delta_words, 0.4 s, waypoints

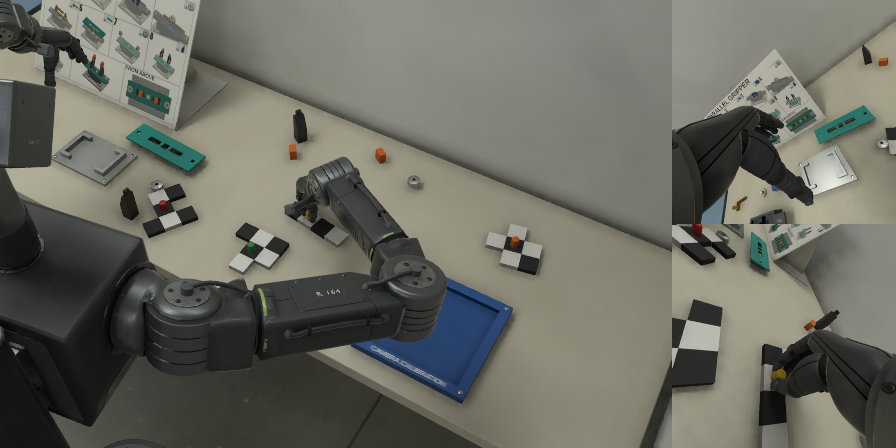R -47 1085 969, 0 100 0, -36 0 93, 8, tips 12 29 105, 21 50 106, 6 50 106, -8 34 56, -18 33 50. L -480 853 1094, 0 100 0, -37 0 -93, 81, tips 13 10 103, 18 -89 104, 3 -90 105, -11 -90 102, -24 -88 86. Base. Camera 1110, 0 75 66, 100 0 0

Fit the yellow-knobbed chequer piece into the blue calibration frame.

R up 7 close 8t502518493i498493497m499493496r500500498l501500498 L right 1 B500500500
